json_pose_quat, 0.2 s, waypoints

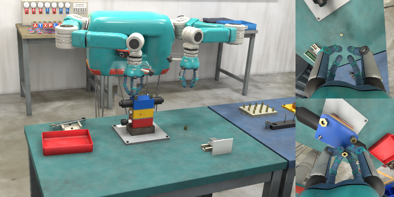R 474 -58 183, 0 -1 -100, -6 -100 1, 8, tips 0 -11 123, 11 0 123, 0 10 123, -11 0 123. L 450 189 209, 0 0 -100, -88 -47 0, 22, tips 0 18 123, 18 0 123, 0 -18 123, -18 0 123. Base. Camera 1971 -357 707, -92 22 -34, 22 97 5
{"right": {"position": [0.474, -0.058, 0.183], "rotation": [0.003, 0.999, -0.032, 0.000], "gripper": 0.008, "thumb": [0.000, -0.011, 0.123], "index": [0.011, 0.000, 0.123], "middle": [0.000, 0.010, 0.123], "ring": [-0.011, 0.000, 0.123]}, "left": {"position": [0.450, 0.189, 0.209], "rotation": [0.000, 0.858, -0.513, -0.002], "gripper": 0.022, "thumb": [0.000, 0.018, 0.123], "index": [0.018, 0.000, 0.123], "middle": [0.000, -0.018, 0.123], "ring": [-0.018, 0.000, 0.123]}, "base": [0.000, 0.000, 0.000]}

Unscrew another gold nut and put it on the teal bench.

{"right": {"position": [0.473, -0.058, 0.184], "rotation": [0.003, 0.977, 0.215, -0.002], "gripper": 0.000, "thumb": [0.000, 0.003, 0.115], "index": [-0.007, 0.000, 0.111], "middle": [0.000, -0.010, 0.111], "ring": [0.008, 0.000, 0.111]}, "left": {"position": [0.450, 0.189, 0.208], "middle": [0.000, -0.017, 0.123]}}
